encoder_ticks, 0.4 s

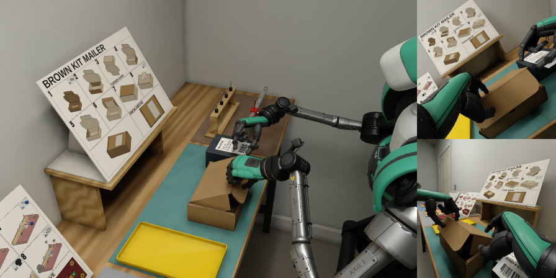R joints 14 38 -11 100 105 -52 -31, 492 -131 129, 3 76 -65, 74 42 53, 20, tips 15 22 125, 15 71 126, 6 43 74, -10 41 66, -21 39 60. L joints 33 33 -53 130 0 -80 62, 455 28 129, 33 -15 -93, -94 6 -34, 20, tips 16 -21 124, 16 -70 125, 7 -44 70, -10 -40 62, -21 -39 56. Torso joints 303. Base. Camera 205 873 871, 31 -77 -56, -93 -38 1
2210,2478,1928,3187,3241,1458,1698,20,15,22,125,15,71,126,6,43,74,-10,41,66,-21,39,60,2426,2425,1451,3527,2052,1134,2748,20,16,-21,124,16,-70,125,7,-44,70,-10,-40,62,-21,-39,56,303,0,0,2048

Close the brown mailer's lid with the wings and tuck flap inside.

2117,2594,1937,3351,3033,1641,1906,20,15,23,125,15,71,126,6,43,74,-10,41,65,-21,39,59,2341,2492,1378,3524,1750,1319,2870,14,16,-25,124,15,-67,125,7,-44,67,-10,-41,59,-21,-41,54,304,0,0,2048
